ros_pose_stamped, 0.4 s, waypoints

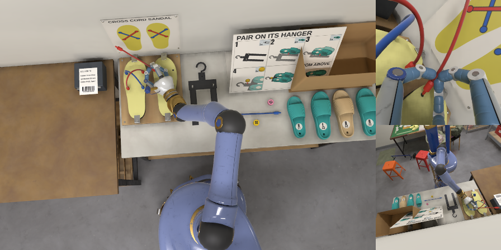R 746 -10 838, 97 18 -14, 22 -91 36, 4, tips 0 -13 133, 6 5 132, -7 5 133. Base. Camera 230 20 2160, 16 -6 -98, -37 -93 -1
pose: {position: {x: 0.7456, y: -0.0098, z: 0.8379}, orientation: {x: 0.726, y: 0.208, z: 0.653, w: 0.063}}
gripper: {position: 0.0037}
thumb: {thumb_x: 0.0000, thumb_y: -0.0130, thumb_z: 0.1334}
index: {index_x: 0.0063, index_y: 0.0051, index_z: 0.1318}
middle: {middle_x: -0.0070, middle_y: 0.0048, middle_z: 0.1325}
base: {forward: 0.0000, left: 0.0000, turn_left: 0.000}

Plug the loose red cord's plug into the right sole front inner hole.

pose: {position: {x: 0.7484, y: -0.0130, z: 0.8303}, orientation: {x: 0.726, y: 0.207, z: 0.653, w: 0.059}}
gripper: {position: 0.0000}
thumb: {thumb_x: 0.0000, thumb_y: -0.0097, thumb_z: 0.1313}
index: {index_x: 0.0062, index_y: 0.0032, index_z: 0.1310}
middle: {middle_x: -0.0050, middle_y: 0.0027, middle_z: 0.1313}
base: {forward: 0.0003, left: 0.0002, turn_left: 0.000}
